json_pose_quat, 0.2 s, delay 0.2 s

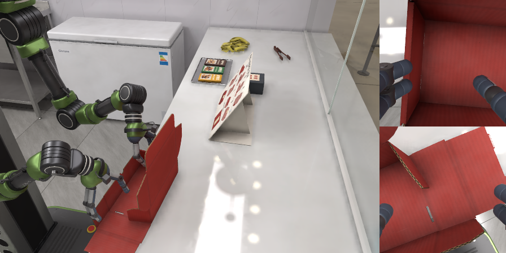R 520 -150 915, 34 -11 -93, -40 -92 -4, 109, tips 0 -64 146, 12 62 147, -12 63 147. L 561 89 911, 31 1 -95, -11 -99 -4, 65, tips 0 42 146, 12 -40 146, -12 -40 146. Base. Camera 905 -690 1661, -19 78 -60, 98 22 -1
{"right": {"position": [0.520, -0.150, 0.915], "rotation": [0.017, 0.962, -0.203, 0.182], "gripper": 0.109, "thumb": [0.000, -0.064, 0.146], "index": [0.012, 0.062, 0.147], "middle": [-0.012, 0.063, 0.147]}, "left": {"position": [0.561, 0.089, 0.911], "rotation": [0.012, -0.986, 0.056, -0.155], "gripper": 0.065, "thumb": [0.000, 0.042, 0.146], "index": [0.012, -0.040, 0.146], "middle": [-0.012, -0.040, 0.146]}, "base": [0.000, 0.000, 0.000]}

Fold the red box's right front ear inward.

{"right": {"position": [0.419, -0.215, 0.898], "rotation": [0.003, 0.967, -0.230, 0.111], "gripper": 0.110, "index": [0.012, 0.063, 0.146], "middle": [-0.012, 0.063, 0.146]}, "left": {"position": [0.567, 0.057, 0.860], "rotation": [0.017, -0.989, 0.057, -0.136], "gripper": 0.066, "index": [0.012, -0.041, 0.146], "middle": [-0.012, -0.041, 0.146]}}
